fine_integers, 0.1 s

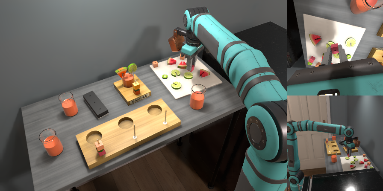R 662 -86 980, 1 0 -100, -53 85 -1, 21. Base. Camera -83 330 1625, 69 -18 -70, -29 -96 -5
66172,-8593,98001,-8689,30146,-97,2121,0,0,0

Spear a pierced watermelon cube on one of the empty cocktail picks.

61027,-1139,99599,-7361,30478,93,1908,-14,-4,0
